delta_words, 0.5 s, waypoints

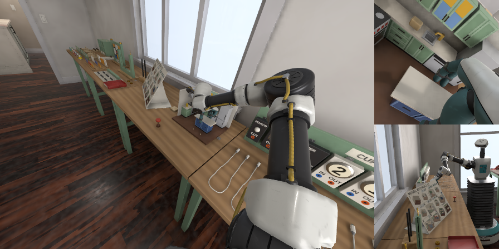R 163 413 618, 0 100 0, 72 0 70, 67, tips 15 6 124, 23 88 125, 6 88 125, -10 41 58, -22 40 52. Base. Head -45 30. Camera 503, 8 61 79, 99 -13 0

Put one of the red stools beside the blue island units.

R right 1 up 31 near 2 cw 3 open 2t500499500i500501500m500501500r500500506l500499505 B500500500 E504501
